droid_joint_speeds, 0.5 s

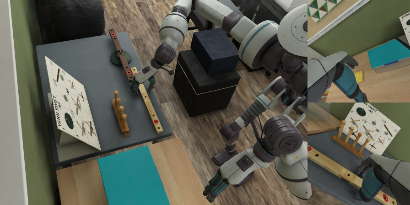R joints -10 92 33 128 50 -62 66, 610 -451 21, 0 0 -100, 97 -26 0, 53, tips 21 21 153, 34 94 155, 9 94 154. L joints 110 41 -37 105 57 -110 41, 765 235 345, 0 0 -100, -100 0 0, 119, tips 22 14 152, 30 -130 154, 6 -130 154. Torso joints 332. Base. Camera 1218 364 1210, -40 -47 -78, -82 57 8

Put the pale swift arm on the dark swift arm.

[0.00, 0.00, 0.00, 0.00, 0.00, 0.00, 0.00, 0.88, 0.000, 0.034, 0.002, 0.000, -0.029, 0.000, 0.000, -0.033, 0.002, 0.00, 0.00, 0.00, 0.00, 0.00, 0.00, 0.00, 0.00, 0.000, 0.000, 0.000, 0.000, 0.000, 0.000, 0.000, 0.000, 0.000, 0.000, 0.000, 0.000, 0.000]
